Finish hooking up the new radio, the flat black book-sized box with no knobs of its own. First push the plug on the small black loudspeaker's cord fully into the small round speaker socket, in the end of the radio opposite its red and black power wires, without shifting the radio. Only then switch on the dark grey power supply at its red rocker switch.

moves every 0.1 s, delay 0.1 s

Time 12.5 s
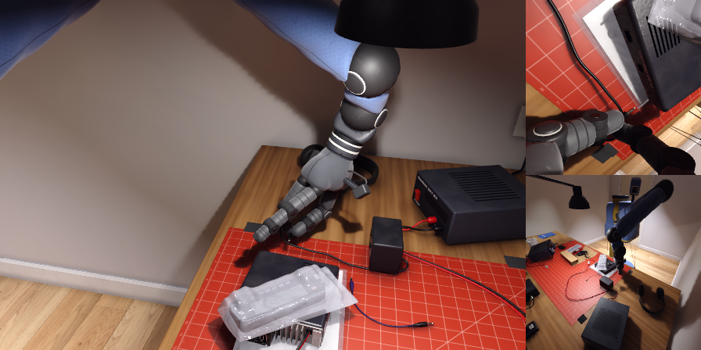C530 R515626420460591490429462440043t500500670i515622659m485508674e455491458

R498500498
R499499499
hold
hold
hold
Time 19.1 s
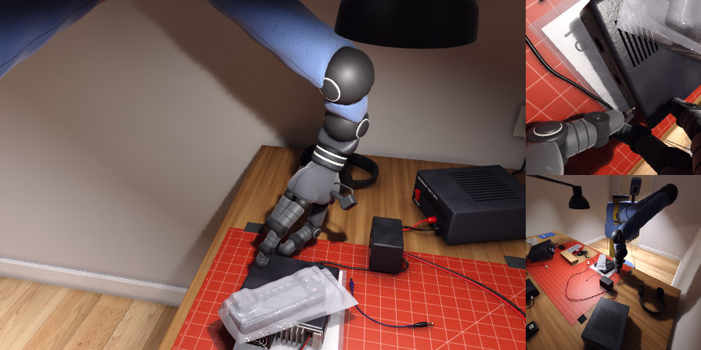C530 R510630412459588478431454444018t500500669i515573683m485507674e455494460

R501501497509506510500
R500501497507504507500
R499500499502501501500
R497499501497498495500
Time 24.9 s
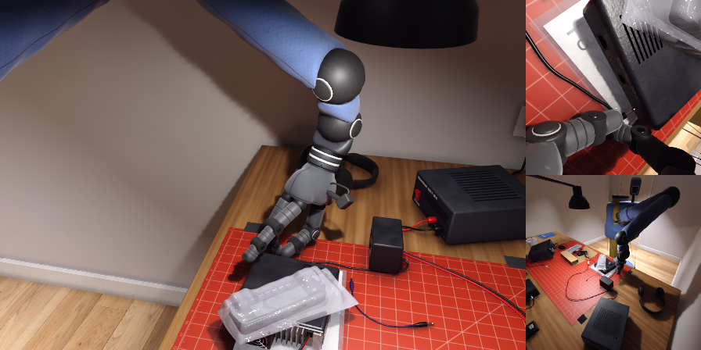C530 R510632413465589471430454445037t500499670i515610668m485507673e445499470

R498498497
hold
Rt500517489
Rt500523483
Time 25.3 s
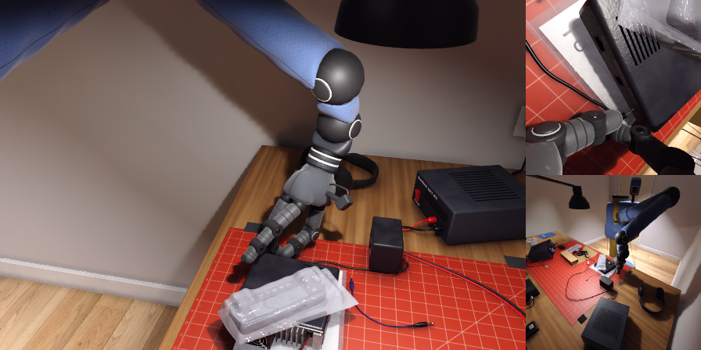C530 R509632412465589471430454445037t500498670i515610668m485506673e445499470

Rt500524481
Rt500524480
Rt500525479
R499497498502500501500t500525478
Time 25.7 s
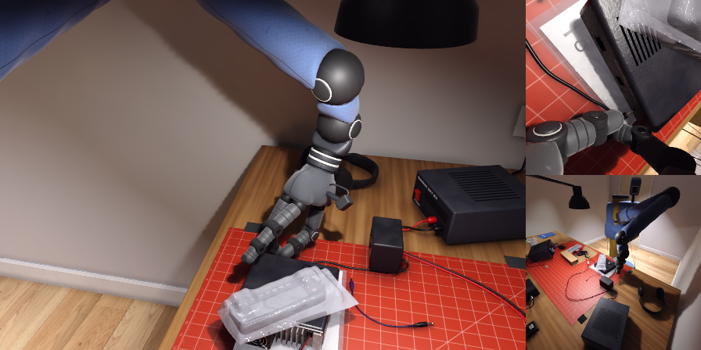C530 R509632412465589471430455444036t500500669i515610668m485507673e445499470

R499497498503501502500
R500496498505502502500
R500496498506502502500
R500495498506502503500
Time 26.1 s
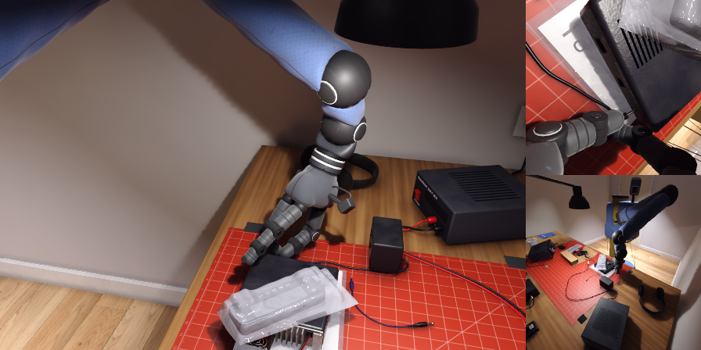C530 R510632412462590477430456443036t500500669i515610668m485507672e449497467

R500495498505502503500
R500495498505501503500
R500496498504501502500
R500496498503501502500
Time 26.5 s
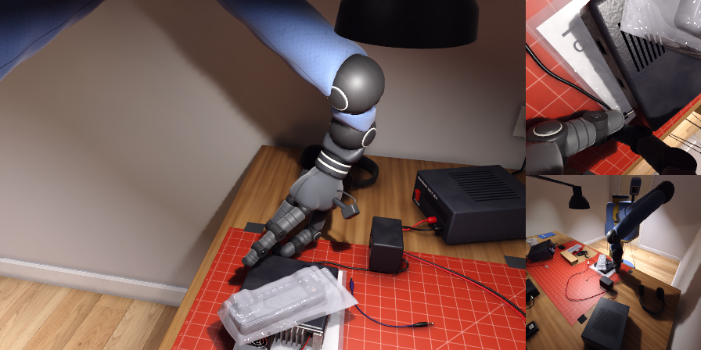C530 R510631412458590486431458441036t500500669i515610668m485507672e455493459

R499496499502501501500t500511493
Rt500517488
R499497499t500523482
Rt500525479
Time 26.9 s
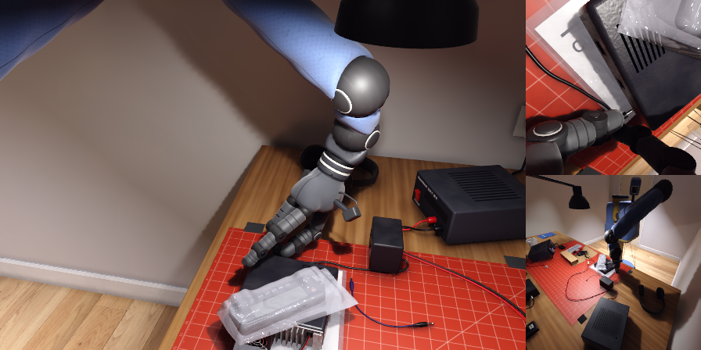C530 R510631412457590488430459441036t500500670i515610668m485507673e457492457

Rt500525478
hold
hold
R499497498502500500500
R499497498504500499500
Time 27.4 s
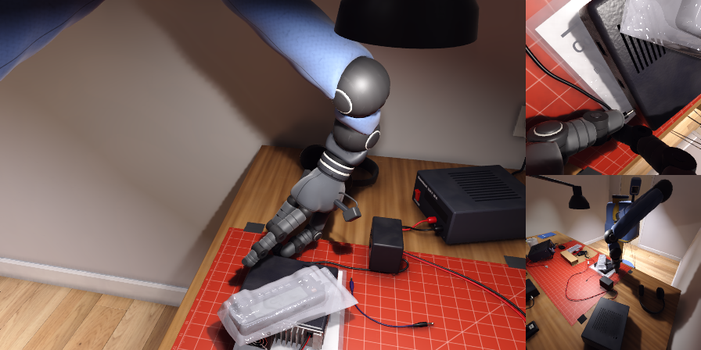C530 R510631412457590488430459441036t500500669i515610668m485507673e457491456

R499497497505500499500
R499497498504499499500
R499497499503499499500
hold
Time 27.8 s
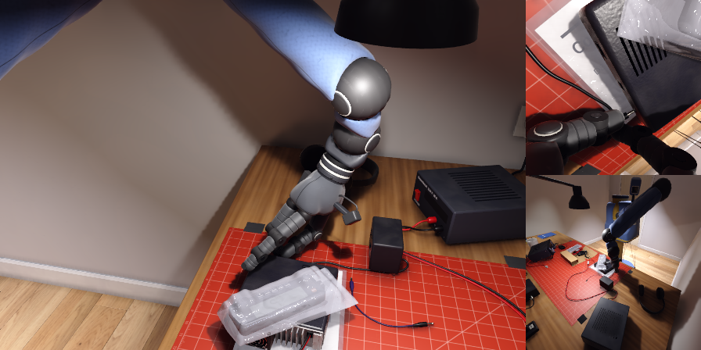C530 R510631411459591494430464438036t500501669i515610668m485508673e458490454

hold
hold
Rt500514490i500486508
Rt500519484i500489506
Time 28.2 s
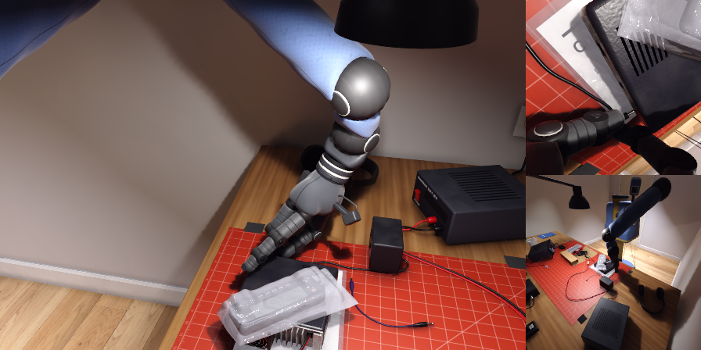C530 R510631411459591495430465438035t500501669i515610669m485508672e458490454

Rt500524479i500479510
Rt500525478i500478509
Ri500478508
Ri500478507
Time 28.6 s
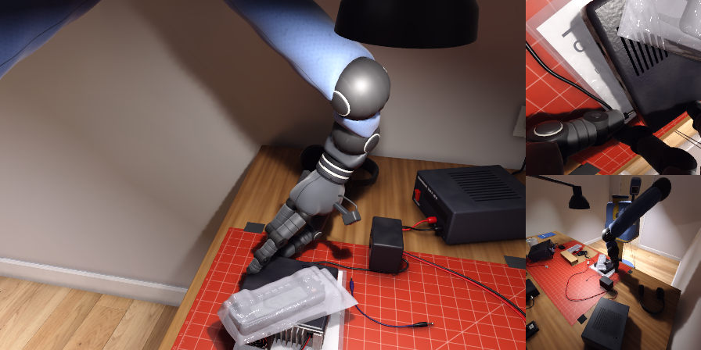C530 R510631411459591494430465438027t500501669i515592678m485508672e458490454

Rt500525478i500478507
Ri500478506
Ri500478506
hold
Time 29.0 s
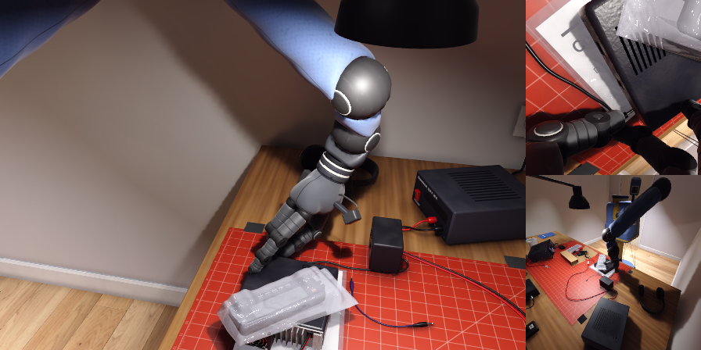C530 R510630411458591494430464438024t500501669i515588679m485507672e458490454

hold
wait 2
R499499500501500498500
R499499500498499496500
R498499500496498493500
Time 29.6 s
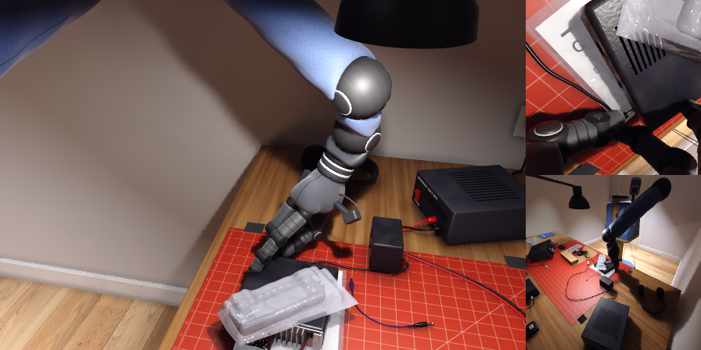C530 R510630411459591493430463439024t500501669i515587680m485507672e456490456

R497499501495497492500
R497499501496497493500
R499499499500499498500
R501499497504502504500
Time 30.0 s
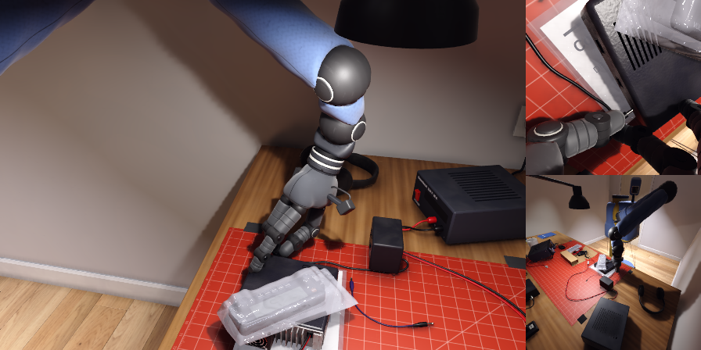C530 R509630412467593484430464439023t500501669i515586680m485507672e449493464

R502500496508504508500
R502500497509505510500
R501500497509504510500
R501500498507503507500
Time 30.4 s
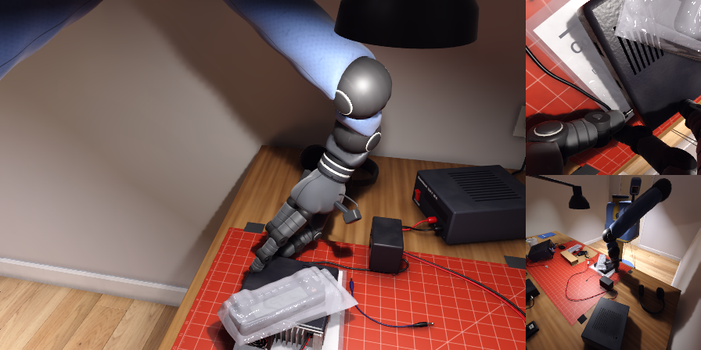C530 R510631411454588494431460439022t500501669i515584681m485507672e464490449

R499499499502501501500
R498498501498498495500
R497498502494496490500e472506534
R496498501492495488500
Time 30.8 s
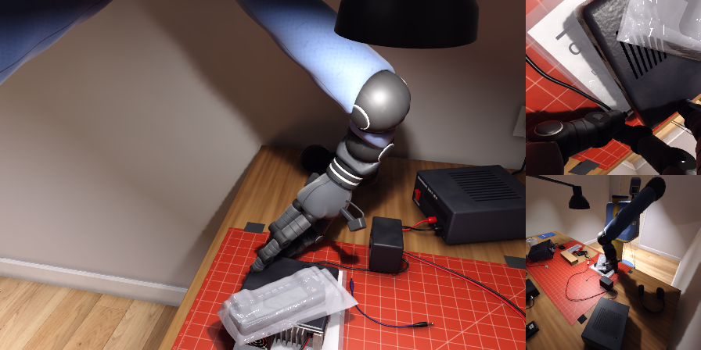C530 R510631411453588494431459440022t500501669i515584681m485507672e460490453

R497498501492495488500
R497498501494496491500
R499499499499499497500
R501499497504502504500
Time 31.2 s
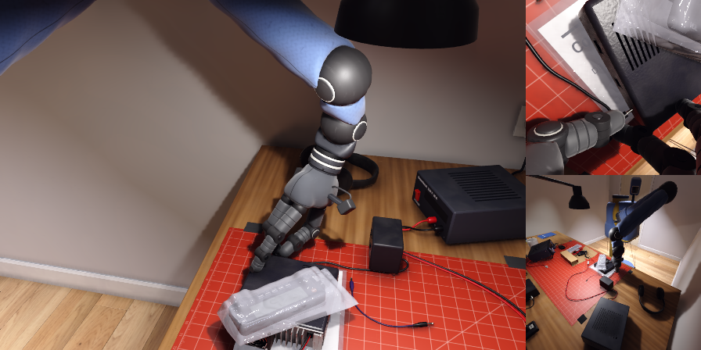C530 R509630411465592482430462440022t500501669i515583681m485508672e449493465

R502500497507504509500
R501500497509505511500
R501499498509504510500
R501499498507503507500
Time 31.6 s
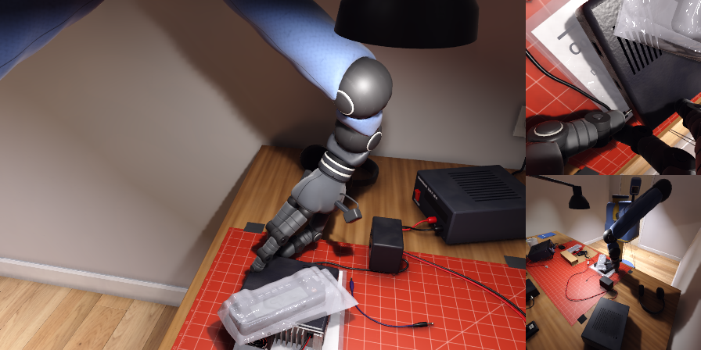C530 R510631411453588492432458441021t500501669i515582681m485508672e464490449

R499499500502501501500
R497498501497498495500
R496497502493496490500
R496498501491495488500
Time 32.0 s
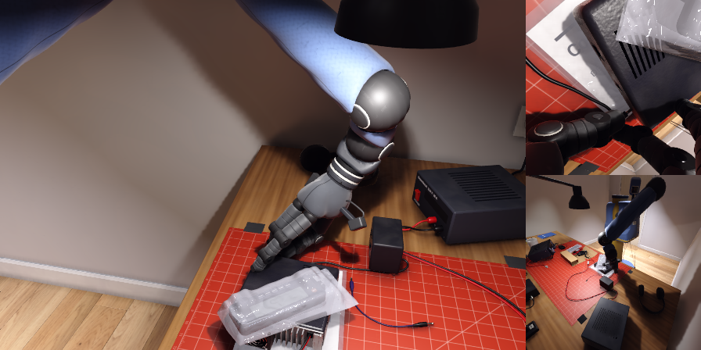C530 R510631411451587493432457441021t500501669i515581682m485508672e463490450

R497498501492495489500
R497498501494496492500
R499499499499499498500
R500499498503502504500
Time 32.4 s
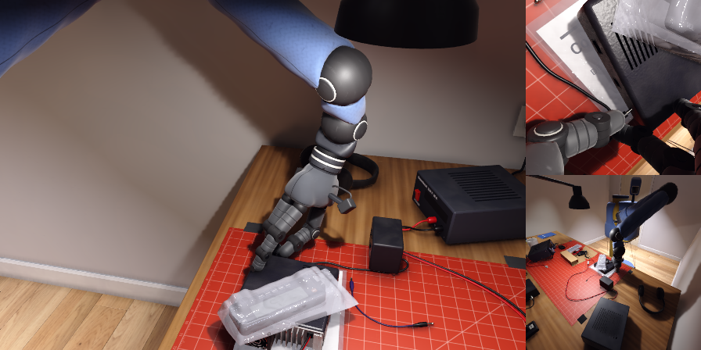C530 R509630411465591479430459441020t500501669i515580682m485508672e449495465

R501499497507504509500
R501499497509505511500
R501499498509505510500
R501499498507504508500
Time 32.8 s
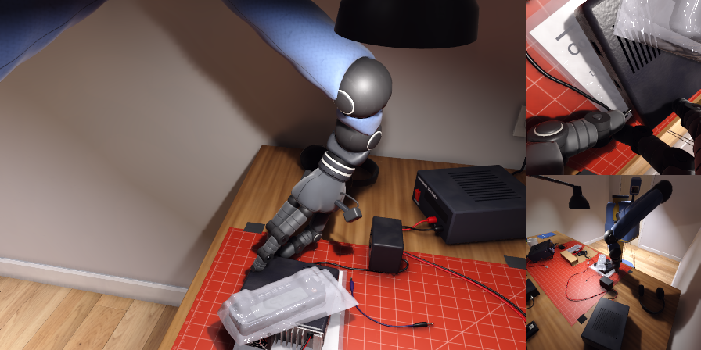C530 R510631410452587489432455442020t500501669i515579682m485508672e464491450

hold
R499498499502501501500
hold
R499498500i500487503
